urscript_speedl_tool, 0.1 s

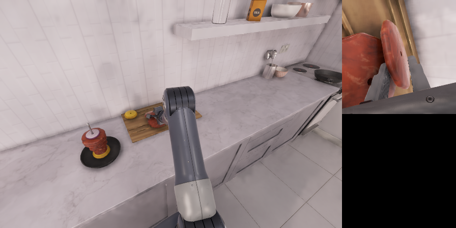R -109 626 764, -41 51 76, -23 -86 45, 30. Base. Camera 701, 0 63 77, 100 0 0

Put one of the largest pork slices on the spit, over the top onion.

speedl(in_tool([0.001, 0.026, 0.065, 0.08, 0.01, 0.00]), a=5)
rq_move(204)
set_base([0.000, 0.000, 0.00])
